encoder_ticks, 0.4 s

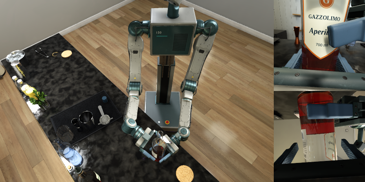R joints 43 1 67 64 -67 -61, 824 -82 167, 52 81 -26, -84 54 0, 110. L joints 40 -15 50 77 -41 91, 831 -95 99, 63 -77 0, -77 -63 0, 76. Torso joints 889. Camera 1189 -121 1168, -60 -9 -79, -6 100 -6
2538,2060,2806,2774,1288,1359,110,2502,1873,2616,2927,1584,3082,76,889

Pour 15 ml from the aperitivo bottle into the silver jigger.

2534,2061,2813,2774,1287,1360,110,2500,1873,2622,2922,1583,3087,66,889
